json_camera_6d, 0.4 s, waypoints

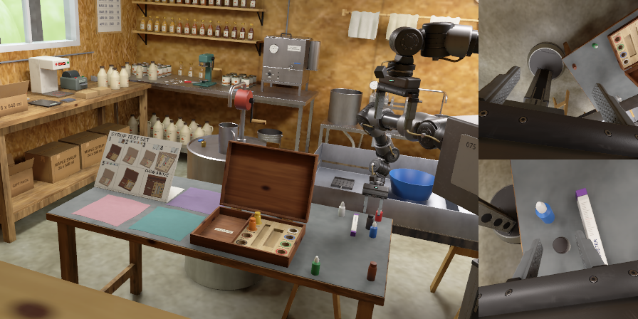R 594 233 2016, -24 94 -25, -94 -16 30, 50. L 419 -109 1231, -6 95 32, -38 -32 87, 110. Base. Camera 924, 6 -94 -32
{"right": {"position": [0.594, 0.233, 2.016], "rotation": [-0.244, -0.312, -0.918, -0.938, -0.162, 0.305], "gripper": 0.050}, "left": {"position": [0.419, -0.109, 1.231], "rotation": [-0.924, 0.073, -0.375, -0.378, -0.318, 0.869], "gripper": 0.110}, "base": [0.000, 0.000, 0.000]}

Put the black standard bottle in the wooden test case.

{"right": {"position": [0.592, 0.272, 2.030], "rotation": [-0.246, -0.310, -0.918, -0.938, -0.164, 0.306], "gripper": 0.050}, "left": {"position": [0.419, -0.109, 1.230], "rotation": [-0.924, 0.073, -0.375, -0.378, -0.318, 0.869], "gripper": 0.110}, "base": [0.000, 0.000, 0.000]}
